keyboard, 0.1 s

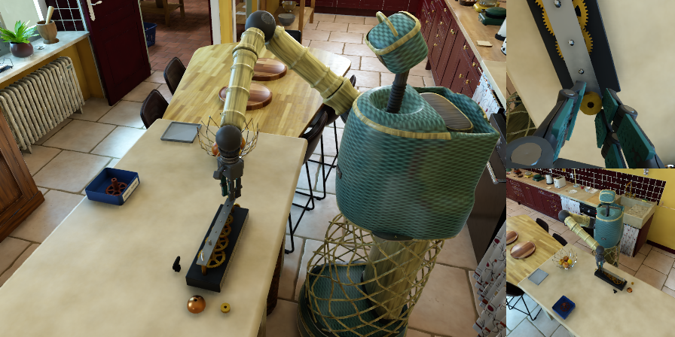R -81 890 1016, -1 100 -1, -65 0 76, 25. Base. Camera 1037, 0 61 79, 100 0 0

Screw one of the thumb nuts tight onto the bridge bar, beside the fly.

> e12 x10
